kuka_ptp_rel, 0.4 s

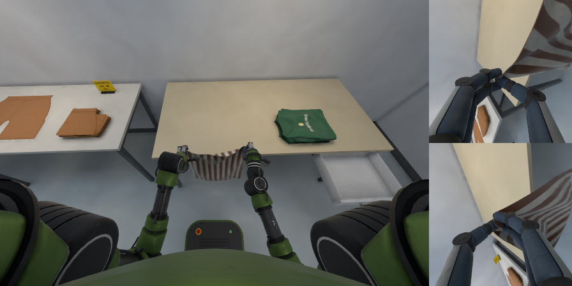R joints -16 -27 124 -78 -20 -97, 499 -170 1032, 79 2 -61, -61 13 -78, 0, tips 0 -8 143, 12 -2 144, -12 3 146. L joints -13 -15 131 0 -97 20, 490 155 1032, 85 2 -53, -52 -15 -84, 0, tips 0 2 141, 12 -6 145, -12 -2 143. Torso joints 722. Base. Head 0 57. Camera 101 0 1714, 54 0 -84, 0 -100 0

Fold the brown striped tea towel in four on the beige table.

; hold
